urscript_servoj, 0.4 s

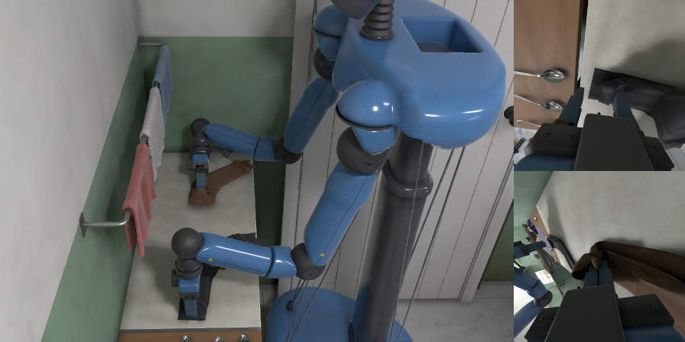R joints 24 13 83 48 -112 -12, 478 -227 817, 0 76 -65, 0 -65 -76, 6. L joints 5 9 105 0 -114 -5, 480 247 834, 0 0 -100, 0 -100 0, 55. Torso joints 649. Base. Camera 364 1187 2014, -4 -79 -62, -100 4 2
servoj([0.4255, 0.2215, 1.4527, 0.8412, -1.9540, -0.2057]) # right
rq_move(237) # right
servoj([0.0799, 0.1656, 1.8283, 0.0009, -1.9945, -0.0843]) # left
rq_move(106) # left
set_torso([0.649])
set_base([0.000, 0.000, 0.0000])

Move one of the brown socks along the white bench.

servoj([0.4592, 0.2457, 1.3649, 0.8961, -1.9585, -0.2480]) # right
rq_move(244) # right
set_base([0.000, 0.000, -0.0002])
